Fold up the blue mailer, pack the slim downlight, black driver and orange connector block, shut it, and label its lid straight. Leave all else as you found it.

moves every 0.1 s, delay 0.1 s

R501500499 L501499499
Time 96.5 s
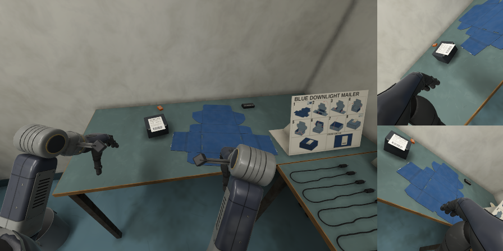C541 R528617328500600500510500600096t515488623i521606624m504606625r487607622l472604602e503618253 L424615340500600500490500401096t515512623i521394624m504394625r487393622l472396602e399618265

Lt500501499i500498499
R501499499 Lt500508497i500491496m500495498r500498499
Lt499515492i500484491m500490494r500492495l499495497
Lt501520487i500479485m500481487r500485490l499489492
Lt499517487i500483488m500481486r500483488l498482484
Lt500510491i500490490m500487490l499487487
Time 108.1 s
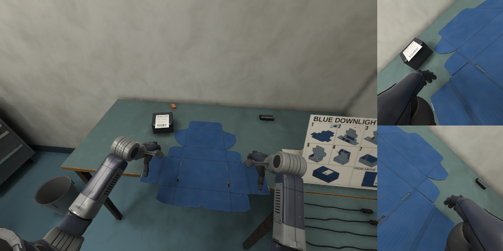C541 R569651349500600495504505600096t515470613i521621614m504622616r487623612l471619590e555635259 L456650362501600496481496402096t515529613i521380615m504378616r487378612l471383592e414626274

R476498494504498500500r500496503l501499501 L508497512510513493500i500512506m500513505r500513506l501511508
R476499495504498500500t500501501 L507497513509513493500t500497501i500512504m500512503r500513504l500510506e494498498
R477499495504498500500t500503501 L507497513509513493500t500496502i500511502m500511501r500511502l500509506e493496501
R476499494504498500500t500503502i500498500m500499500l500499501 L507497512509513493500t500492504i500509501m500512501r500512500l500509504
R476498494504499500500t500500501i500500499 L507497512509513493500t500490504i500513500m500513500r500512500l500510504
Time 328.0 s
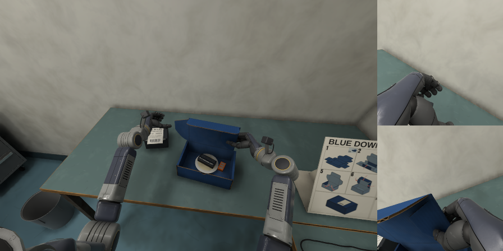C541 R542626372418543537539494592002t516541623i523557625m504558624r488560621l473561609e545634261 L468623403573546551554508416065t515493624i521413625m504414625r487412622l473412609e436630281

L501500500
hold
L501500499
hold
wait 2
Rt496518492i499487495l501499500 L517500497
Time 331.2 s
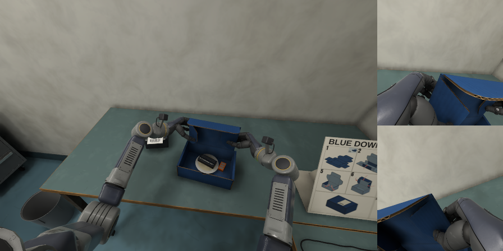C541 R542626372418543537539494592002t516540623i521557625m503558624r487559621l472561609e545634262 L504622382584552489481511402061t514492624i521417625m504416625r487416622l473417611e434624291

Rm501488493l501498499 L508500499i500505500m500505500r500505500l499504498
L506500500i500508500m500508500r500509500l499498499
L505500500t501500500i500505500m500505500r500505500l499490499
L504500499i500508500m500508500r500508500
L504500499
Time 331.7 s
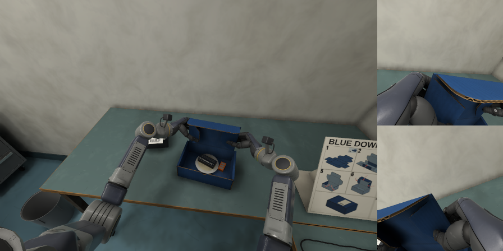C541 R542626372418543537539494592002t516540623i521557625m503558624r487559621l473560609e545634262 L508623382585552489481511402055t514495624i521426625m504425625r487425622l472412609e435624292

L503500499i500509500m500508500r500509500
L502500499i500506500r500506500
L502500498i500506500m500505500r500506500
Li500506500m500505500r500506500
Li500506500m500505500r500506500
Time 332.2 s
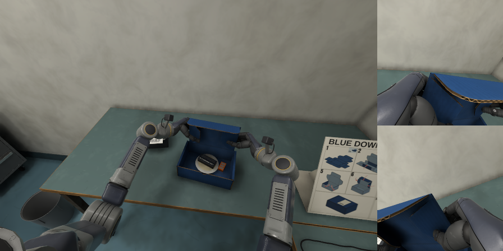C541 R542626372418543537538494592002t516540623i521557625m503558624r487559621l473560609e545634262 L509623382585552489481511402045t514495624i521436626m504435625r487436622l472410609e436624292

L500499499i500506500m500505500r500506500
Li500506500m500505500r500506500
Li500506500m500505500r500506500
Li500503500m500505500r500506499
Li500501499m500506500r500501499
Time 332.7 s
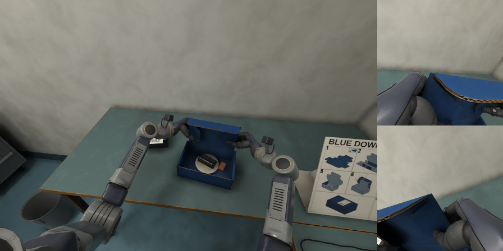C541 R542626372418543537538494592002t516540623i521557625m503558624r487559621l473560609e545634262 L509623382585552490481511402038t514496624i521444626m504443626r487444622l472410609e436624292

Lm500506500
Lt501489500i500506498m500501499r500502499
Lt502478499i500512496m501503497
Lt502468496i499517494m501506495r501504499l501501500
Li499517493m501509495r501506498
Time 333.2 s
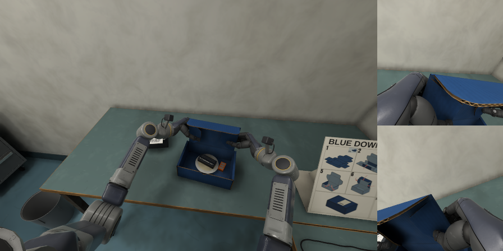C541 R542626372418543537538494592002t516540623i521557625m503558624r487559621l473560609e545634261 L509623382585552490481511402028t515489624i521446625m504445626r487445622l472410609e436624292

Rt497517493m502489494r501498499l500499500 Lt501480495i498520492m501514495r501503499l501501500
Lt501486496i497519492m501513497l500502500
Lr500501500
Ri499492497m501490495 Lt501484496m500510496
Lt501483495l500502500
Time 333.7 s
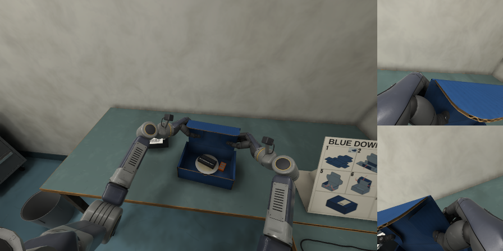C541 R542626371418543537538494592003t515539623i521556625m505557624r488559621l473561609e545634261 L509622382585552490481511402005t515474623i520454624m503454624r488450620l472413609e436624292

hold
R499504500t497519492m499491495 L501501497500501499500
R498506497505501498500 L500502493506501498500m502509495l500502500
R498507493512501497500 L498503489512500497500
R497508491514501496500t497517493m501490494 L498504486515500497500
R497509492514501495500t497518492 L499504486515500496500
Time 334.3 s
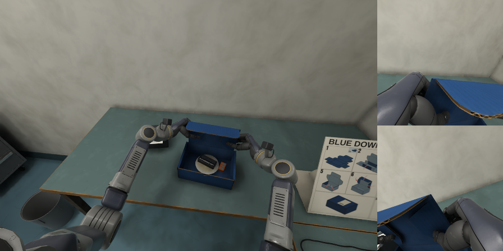C541 R541626370418541541538485591002t515539623i521556625m504557624r488559621l473561609e546635257 L508623380586551494482520404005t516474623i520454624m506454624r488451620l472416609e436627288

R497510493514500495500 L499505487515501496500t500483495l500501500
R498510493514500496500 L499506487515501496500
R498511493514501496500 L499508487515500496500
R498512494514501496500 L499508488515500496500
R498512495514501496500 L499509489515501497500l500501500
